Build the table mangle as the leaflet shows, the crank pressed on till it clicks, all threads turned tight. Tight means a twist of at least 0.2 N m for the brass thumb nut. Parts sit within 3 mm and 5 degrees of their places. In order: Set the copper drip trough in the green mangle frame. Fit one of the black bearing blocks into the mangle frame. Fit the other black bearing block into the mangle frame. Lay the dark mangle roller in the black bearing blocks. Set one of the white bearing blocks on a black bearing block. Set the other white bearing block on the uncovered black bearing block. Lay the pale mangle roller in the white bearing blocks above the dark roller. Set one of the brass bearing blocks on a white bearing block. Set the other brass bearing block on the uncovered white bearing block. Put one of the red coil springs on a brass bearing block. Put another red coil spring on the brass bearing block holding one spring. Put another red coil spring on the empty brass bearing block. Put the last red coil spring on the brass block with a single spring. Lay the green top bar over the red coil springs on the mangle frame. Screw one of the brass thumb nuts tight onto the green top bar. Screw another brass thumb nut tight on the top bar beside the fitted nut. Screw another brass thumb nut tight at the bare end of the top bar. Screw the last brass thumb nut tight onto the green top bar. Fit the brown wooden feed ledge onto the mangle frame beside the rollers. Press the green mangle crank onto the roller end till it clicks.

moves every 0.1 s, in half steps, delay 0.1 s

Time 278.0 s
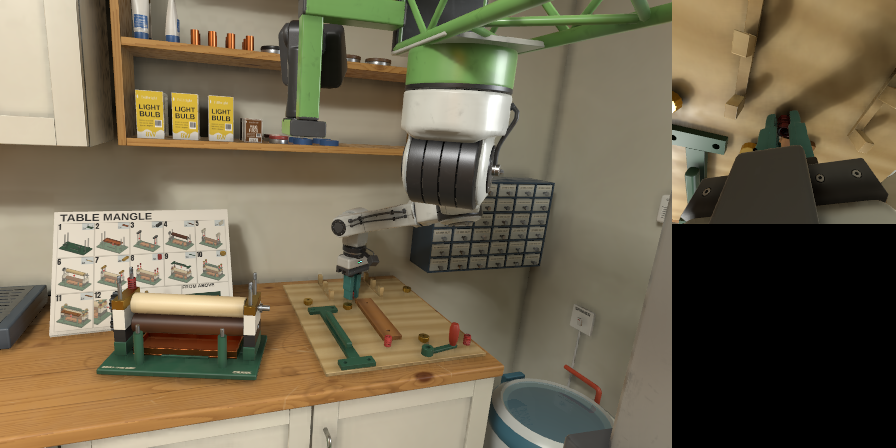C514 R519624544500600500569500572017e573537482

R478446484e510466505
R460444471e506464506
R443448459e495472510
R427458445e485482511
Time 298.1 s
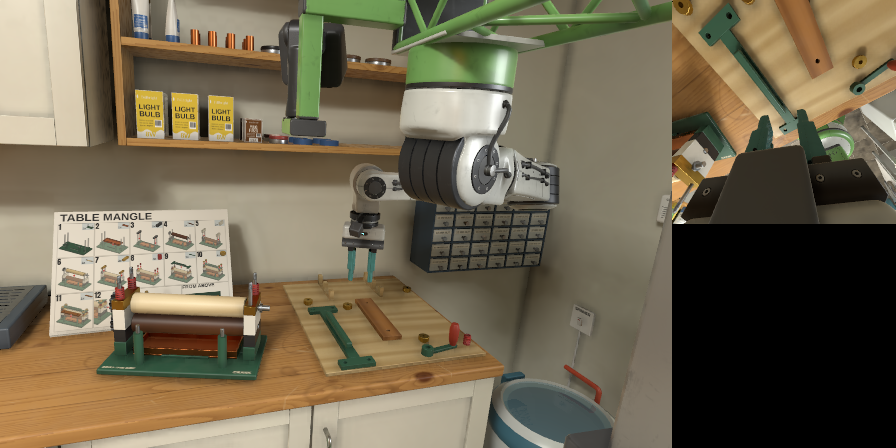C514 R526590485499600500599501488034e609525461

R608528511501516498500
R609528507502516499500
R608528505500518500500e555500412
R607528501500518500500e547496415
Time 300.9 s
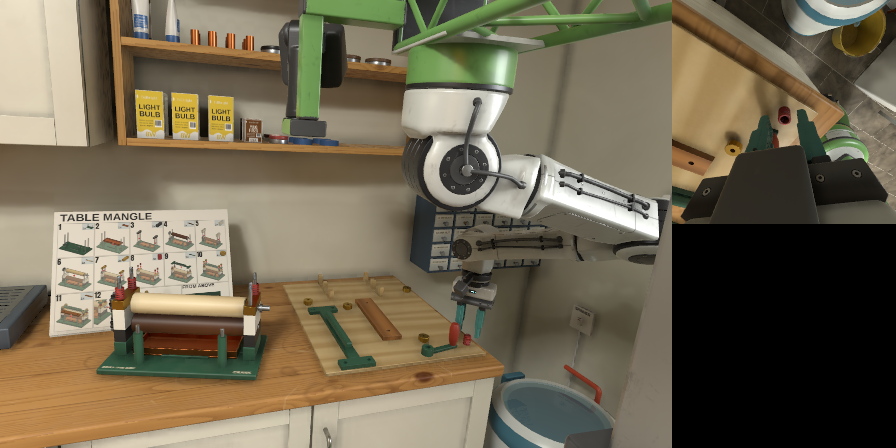C514 R589622485500600500588500452034e630536415

R500522500
R499512498
hold
R500500500
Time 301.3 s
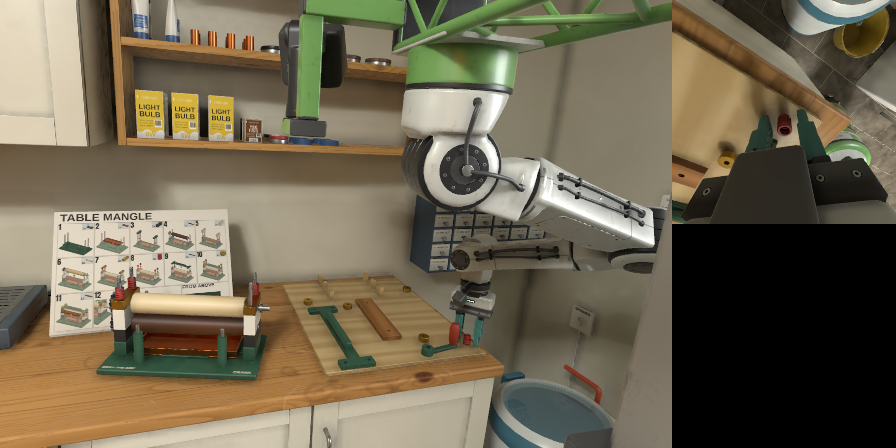C514 R589626485500600500588500452034e629538415

R500500500500500500475
hold
R500498500
hold
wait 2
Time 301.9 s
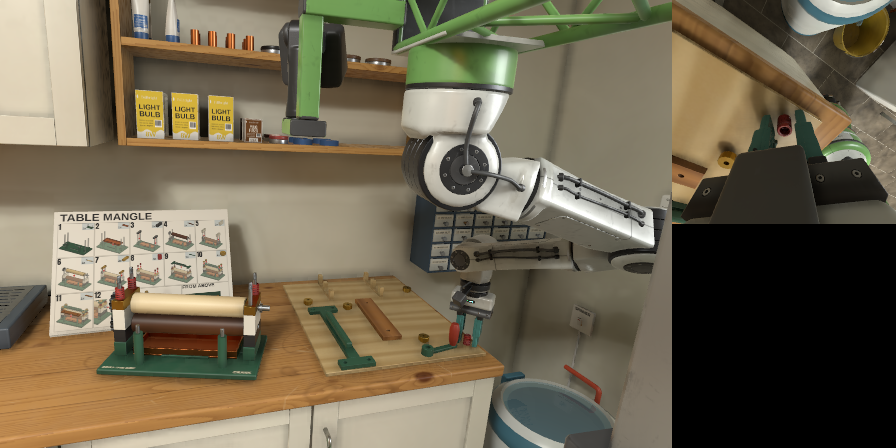C514 R589626485500600500588500452020e629538415

hold
hold
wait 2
R500488500
R500474500
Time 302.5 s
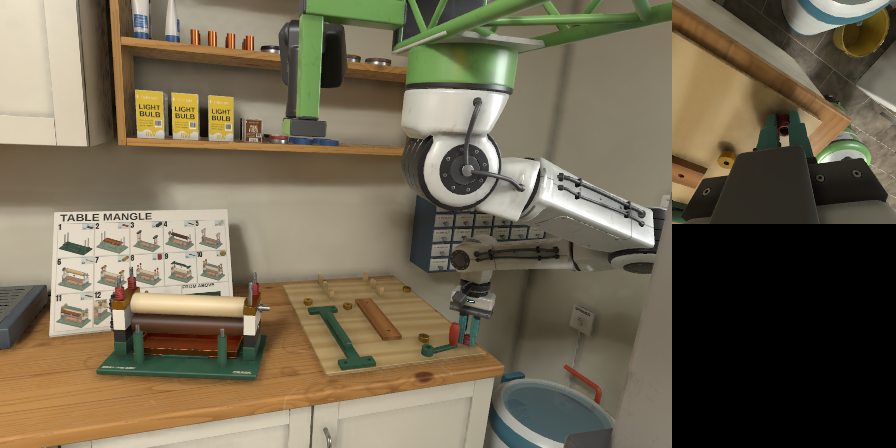C514 R589626485500600500588500452016e629538415

R500450500
R498430501
R488416502e512446505
R476414505
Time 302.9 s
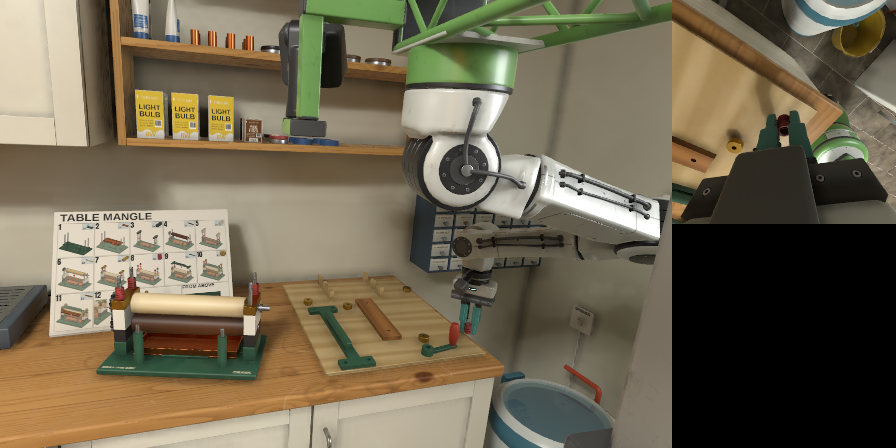C514 R589614486500600500588500452016e632530415

R453428510
R433446512
R410462515
R398472516e476500578
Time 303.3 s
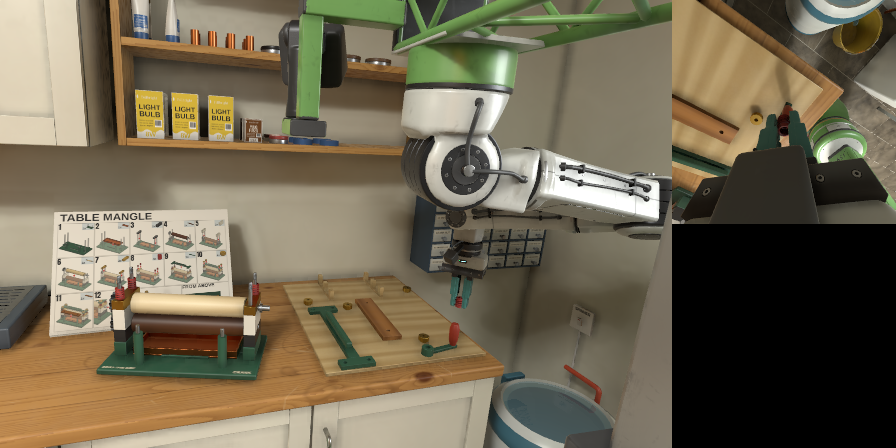C514 R578600488500600500588500452016e630525424

R391478512e471504582
R391478506e463504584
R392478502500500500500
R393478497
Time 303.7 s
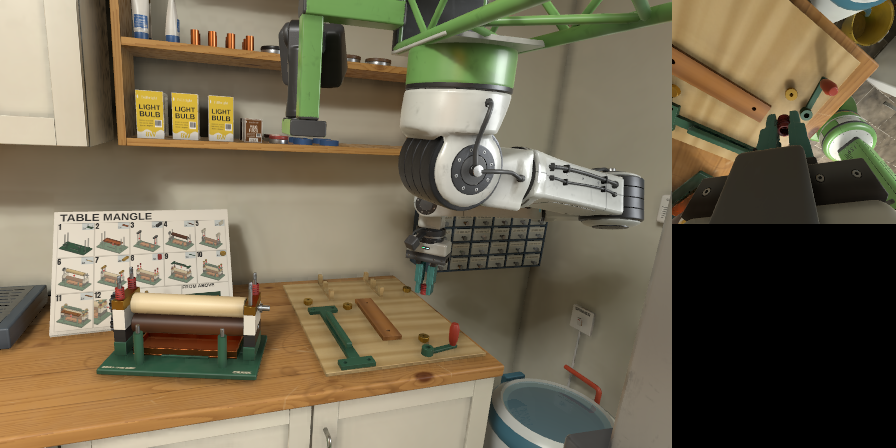C514 R555595490500600500588500452016e623526442

R391478493
R392476489
R393476485e435500581
R393476478e428498579
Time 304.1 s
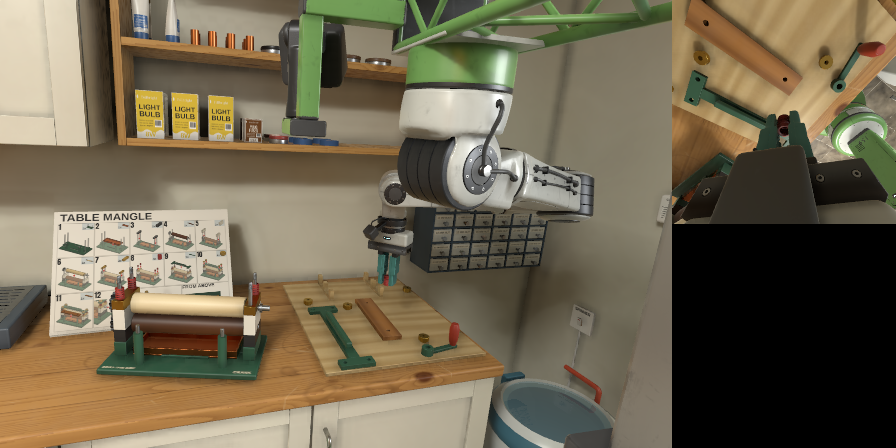C514 R532590488500600500588500452016e610528460

R396476473e422498574
R396476467
R398476462
R400476460
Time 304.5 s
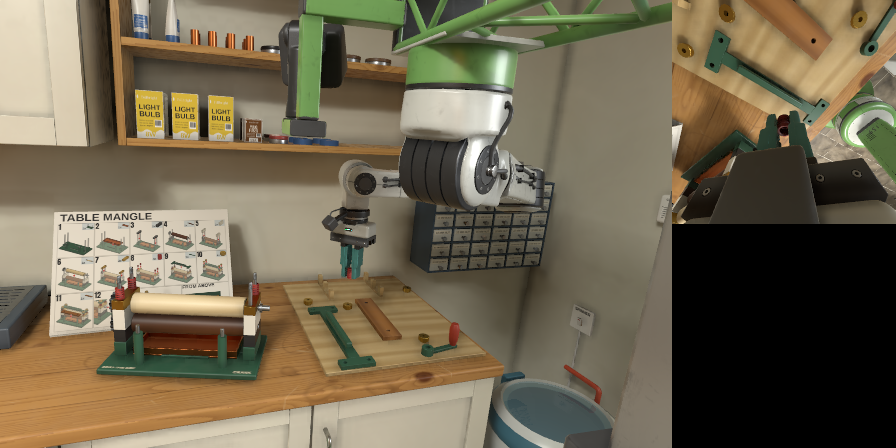C514 R509585482501600500588500452016e592528475

R401476457e402494555
R402478453e398490550
R406478447
R409478442
